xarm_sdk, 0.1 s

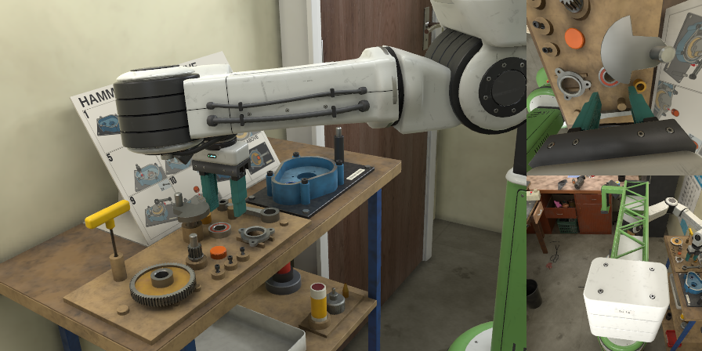R 338 -463 911, 0 0 -100, 24 -97 0, 50. Base. Camera 983 283 1376, -65 -65 -38, -68 73 -7
arm.set_servo_cartesian([337.9, -463.5, 911.4, -179.8, 0.1, 13.9])
arm.set_gripper_position(449)
base.move(0.0, 0.0, 0.0)

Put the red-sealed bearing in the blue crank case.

arm.set_servo_cartesian([337.9, -463.6, 912.1, -179.9, -0.8, 12.4])
base.move(0.1, 0.0, 0.0)
